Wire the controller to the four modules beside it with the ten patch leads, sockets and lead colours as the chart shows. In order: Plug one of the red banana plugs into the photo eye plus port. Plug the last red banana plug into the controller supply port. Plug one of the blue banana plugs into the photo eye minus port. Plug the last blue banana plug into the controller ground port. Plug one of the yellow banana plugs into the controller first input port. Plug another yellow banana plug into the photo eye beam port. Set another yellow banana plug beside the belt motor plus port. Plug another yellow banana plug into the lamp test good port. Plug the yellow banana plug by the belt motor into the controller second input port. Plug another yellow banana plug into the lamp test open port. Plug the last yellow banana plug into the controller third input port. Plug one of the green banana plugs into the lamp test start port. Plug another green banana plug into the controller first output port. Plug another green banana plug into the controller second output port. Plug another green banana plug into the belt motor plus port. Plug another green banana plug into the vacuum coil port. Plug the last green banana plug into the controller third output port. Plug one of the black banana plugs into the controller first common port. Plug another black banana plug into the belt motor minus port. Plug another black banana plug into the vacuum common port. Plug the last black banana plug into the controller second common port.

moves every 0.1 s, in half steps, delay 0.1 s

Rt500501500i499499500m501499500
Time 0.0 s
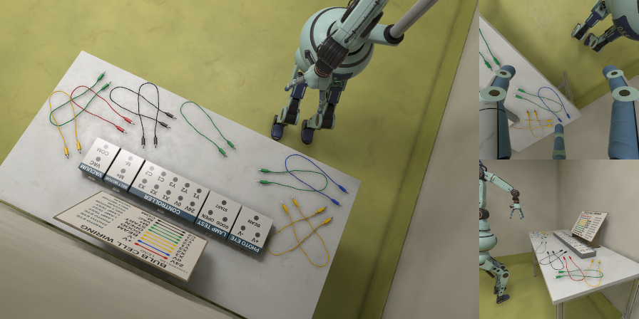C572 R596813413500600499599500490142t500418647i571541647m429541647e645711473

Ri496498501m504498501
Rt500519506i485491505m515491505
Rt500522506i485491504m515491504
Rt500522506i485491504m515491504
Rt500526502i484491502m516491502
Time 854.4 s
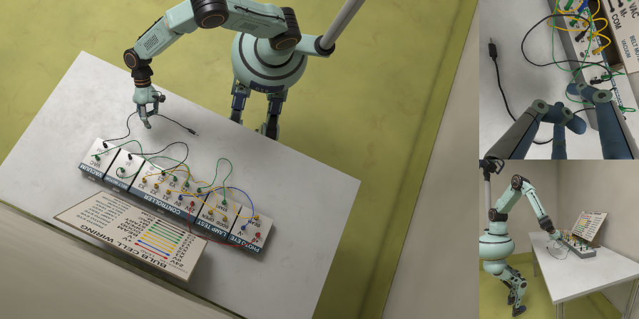C572 R451854394513573433407486467033t500528602i520511647m480512647e502745444

R510502501500486508500
R520504500500472517500
R523504500500468520500
R524504501500466520500
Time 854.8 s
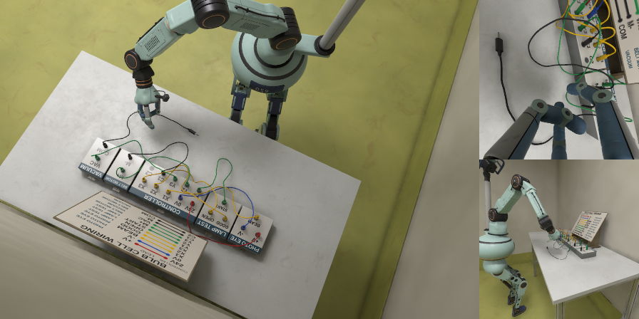C572 R454855394516575436415477452033t500528603i520511647m480512647e503745443

R524504501499466518500
R521504501499466518500
R521504501499466518500
R523504500497466517500
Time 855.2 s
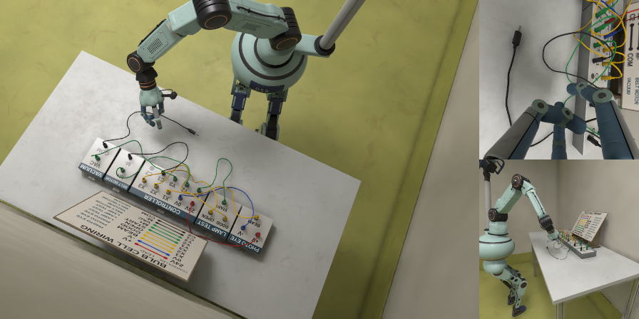C572 R459856395520577439432467435033t500528602i520511647m480512647e504744442

R524504501497466517500
R523504500497468517500
R524504501496466516500
R524504501496466516500
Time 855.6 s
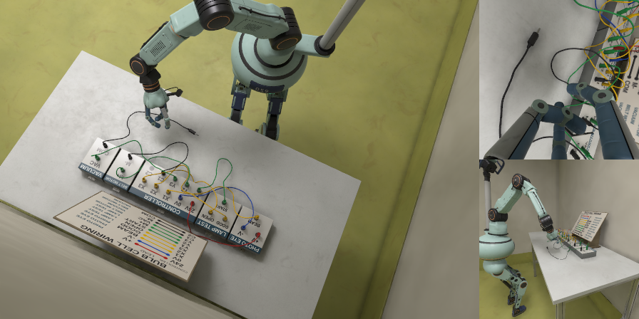C572 R464857395525579443455457421033t500528603i520511647m480512647e505743441

R521504501496466516500
R523504500496466516500
R524506501495466514500
R524506501495464514500
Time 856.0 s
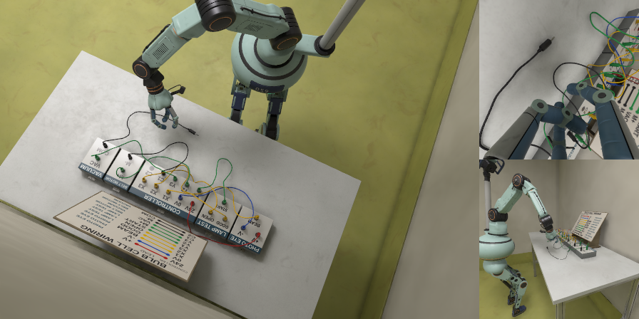C572 R470858395530580448486450414033t500528602i520511647m480512647e507742439

R524504501495464514500
R524504501496466513500
R525506500494466511500
R525506500493464513500
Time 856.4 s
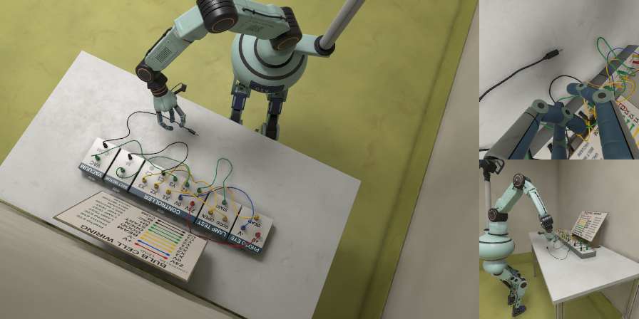C572 R475859396534582453511447416033t500528602i520511647m480512647e508742438

R524506501493464513500
R524506501493464510500
R525506500493464510500
R525506500493464510500
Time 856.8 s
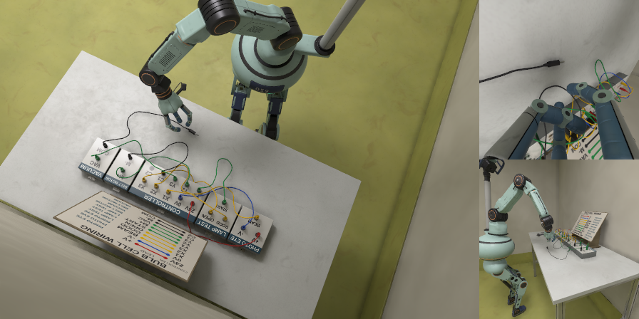C572 R480860396539582459538445426033t500528602i520511647m480512647e509741436

R527508501493464510500
R527510501492464509500
R523512500490464507500
R518518501492466506500
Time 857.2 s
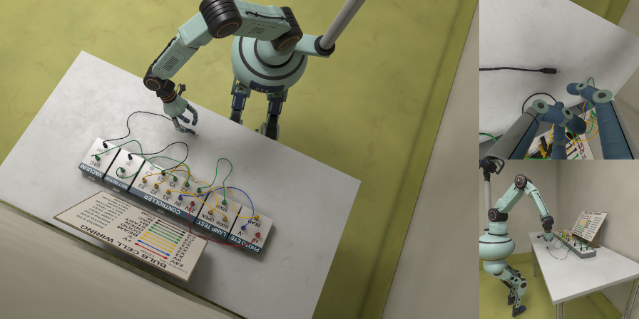C572 R486862396543583465561445443033t500528602i520511647m480512647e510742434

R510530501496478501500
R503538500500490497500
R500528500501496499500
hold
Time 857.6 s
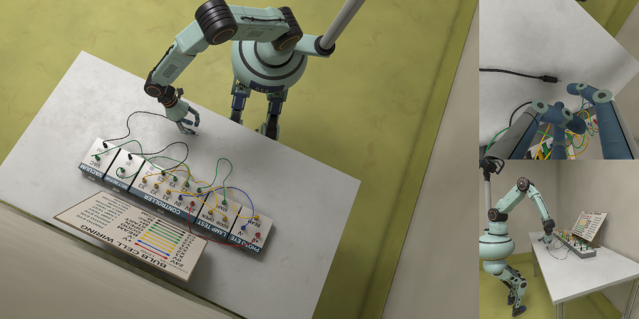C572 R488869396548583470569444454033t500528603i520511647m480512647e507746431

hold
hold
R496522504500498500500
R493544510
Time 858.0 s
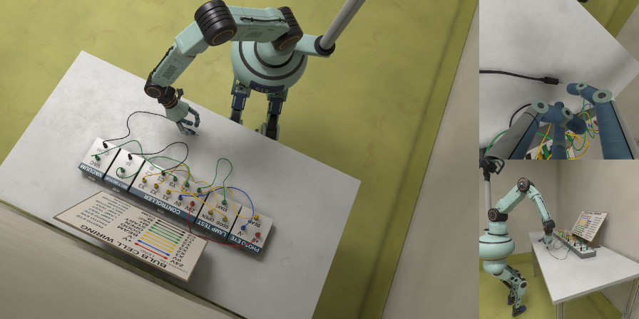C572 R488870397547583470569444454033t500528602i520511647m480512647e507747431

R494546509500498500500
R497534503
R500520500
hold
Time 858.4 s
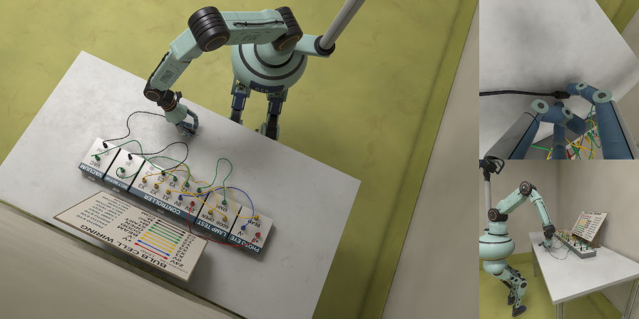C572 R487879398548583471570444455033t500528603i520511647m480512647e502753430

hold
hold
Ri492496500m508496500
Ri487493494m513492494
Ri487492493m513492493
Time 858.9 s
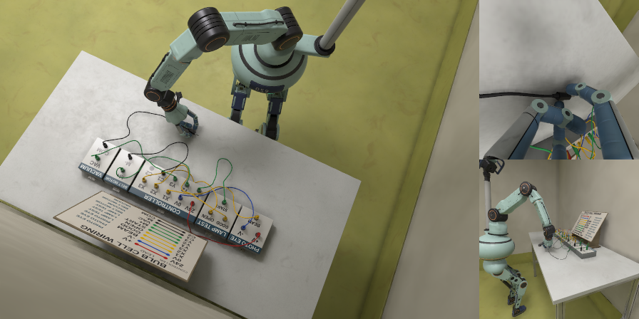C572 R487879398548583471570444455028t500528602i516509647m484510647e502754429

Ri487492492m513492492
Ri487494492m513494492
Ri486496492m514495492
Ri486498492m514497492
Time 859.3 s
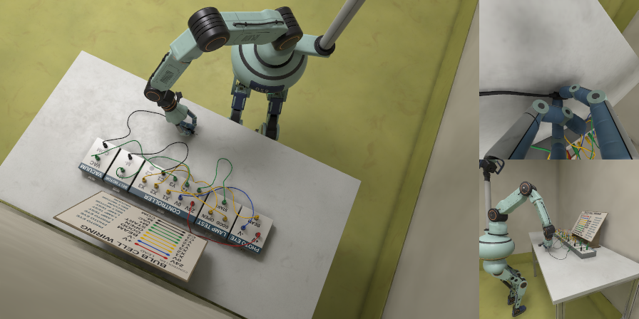C572 R487879398548583471570444455018t500528603i511503643m489503643e502754429

Rt500499497
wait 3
R500480500
R500458500
R500444500
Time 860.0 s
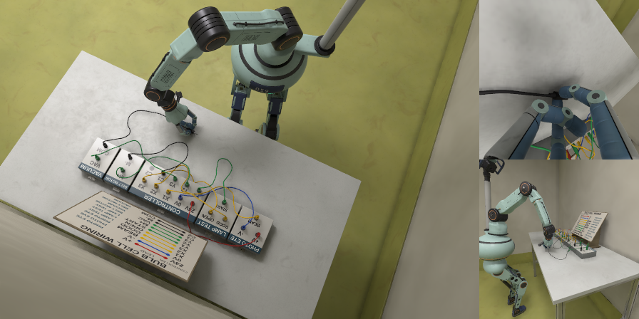C572 R487877398548583471570444455017t500527600i511502642m489503643e503753430

R499444499
R499464499
R500488500
hold
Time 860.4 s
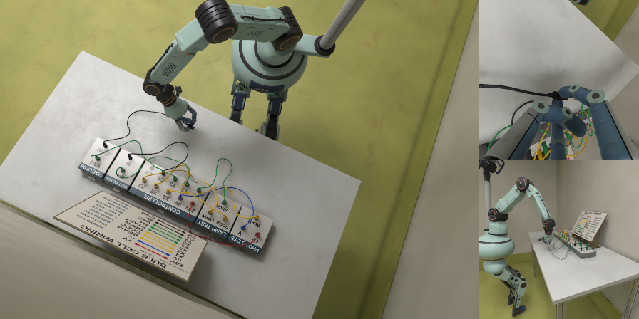C572 R487867398547583471570444455017t500527600i511502642m489503643e508746432

hold
R497494497503516494500
R494488494506532491500
R493486493508536491500
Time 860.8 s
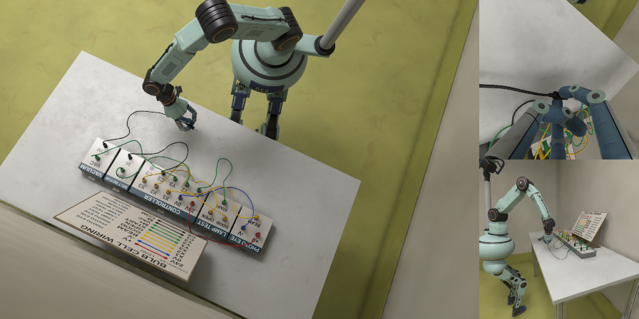C572 R487866398548582469567443452017t500527600i511502642m489503643e508745432

R493486493510536490500
R493486493508536489500
R494486494506536489500
R494486494507536487500
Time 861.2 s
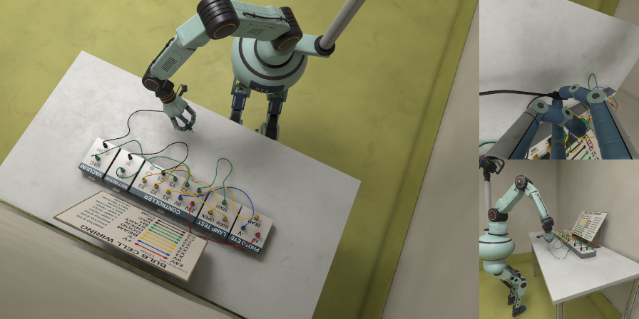C572 R486863396544581462546443432017t500527599i511502642m489503643e509743434

R494488494507534487500
R493488493507534487500
R493488493507536487500
R494488494507536487500
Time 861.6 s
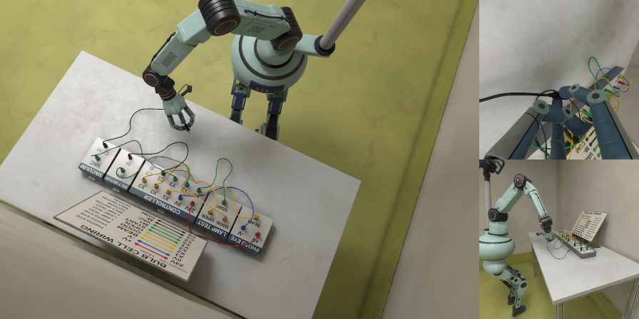C572 R484860394541579454520443420017t500527600i511502642m489503643e509741436

R494488494507534484500
R494490494505534483500
R494490494504534484500
R494490494505534486500
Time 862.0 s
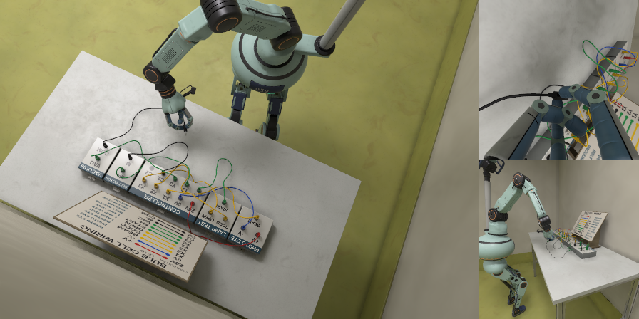C572 R483857393537577448491447416017t500527599i511502642m489503643e510739437

R494490494505534483500
R493488493505534483500
R491488494505534483500
R494490494504534482500
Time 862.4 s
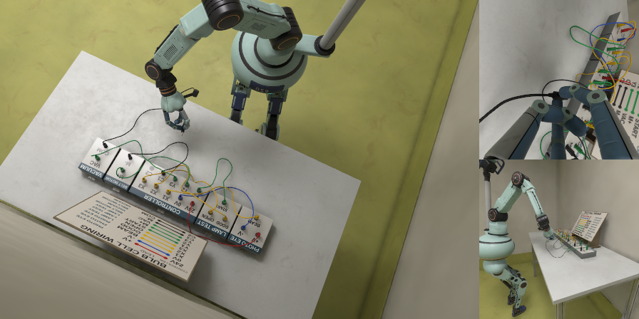C572 R481854391531575441460454421017t500527600i511502642m489503643e512737439

R494492494503532480500
R494490494503532480500
R494490494504532482500
R493490493504534482500
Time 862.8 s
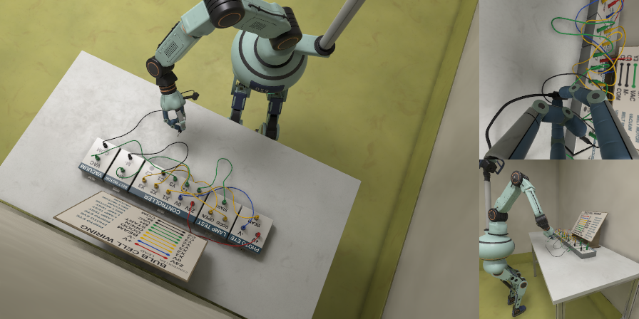C572 R479852390527572437438463431017t500527599i511502642m489503643e512737439

R493492493503532480500
R493492493501532479500
R493490493501532479500
R493490493501532479500
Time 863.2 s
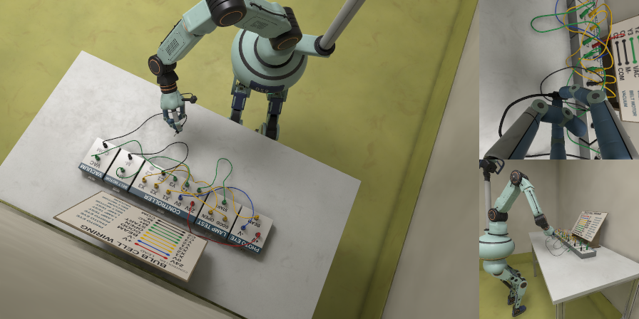C572 R478850388522570432418476448017t500527599i511502642m489503643e513736440

R493492496501532479500
R491492494503532477500
R493492493503532477500
R493494493500530477500
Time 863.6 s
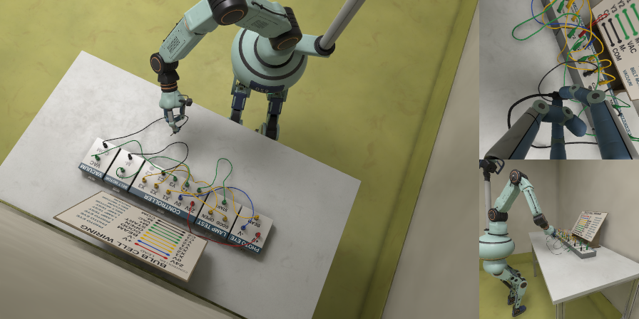C572 R476848387516568428405491470017t500527600i511502642m489503643e514735440

R491492492500530477500
R490492493500532477500
R491494492500530477500
R491494492498530476500
